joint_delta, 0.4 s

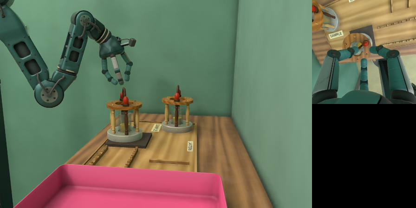R joints -39 18 144 12 -106 168, 365 256 258, 23 16 -96, -50 -83 -26, 33, tips 0 -25 152, 22 13 152, -21 12 152. Torso joints 705. Base. Camera 849 -670 387, -34 92 -21, 94 35 1

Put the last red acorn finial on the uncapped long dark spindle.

R500500512501497501501t500500501i501500500m500500499 B500500500
